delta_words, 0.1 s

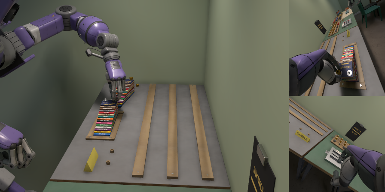R -306 435 680, 0 100 0, 100 0 -8, 16, tips 17 25 107, 17 69 108, 6 44 74, -10 40 66. L -118 476 1266, 1 100 -1, -40 1 92, 19, tips 15 -30 124, 24 -64 125, 6 -64 125, -10 -40 66. Base. Camera 558, 0 35 94, 100 0 0

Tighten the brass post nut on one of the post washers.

R right 0 open 1t500500500i500499500m500500500r500500500 L left 1 near 1 ccw 18 open 1t500500500i500500500m500500500r500500500
